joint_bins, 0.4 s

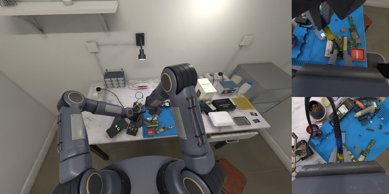R joints -28 56 -18 105 -59 25 111, 494 -127 100, 27 -22 -94, -64 -77 -1, 16. L joints 12 75 26 97 -23 12 -71, 444 -66 39, 0 -65 -76, -100 0 0, 21. Torso joints 568. Base. Head -6 50. Camera 51 -8 828, 64 -7 -77, -10 -99 0

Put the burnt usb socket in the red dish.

128 128 128 128 128 128 128 0 127 131 127 126 128 127 128 49 128 128 128 128 128 128
